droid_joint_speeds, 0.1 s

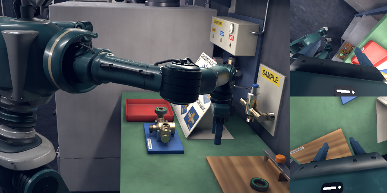R joints 115 87 -123 99 -90 82 68, 378 -497 103, 0 0 -100, 83 56 0, 68. L joints 93 49 -87 122 -85 94 -44, 370 170 174, -2 1 -100, 89 -46 -2, 110. Torso joints 436. Base. Camera -455 -892 545, 72 61 -33, 65 -76 3

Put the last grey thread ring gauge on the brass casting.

[-0.13, 0.21, 0.09, -0.60, 0.08, -0.05, -1.43, 0.38, 0.00, 0.00, 0.00, 0.00, 0.00, 0.00, 0.00, 0.00, 0.000, 0.000, 0.000, 0.00]
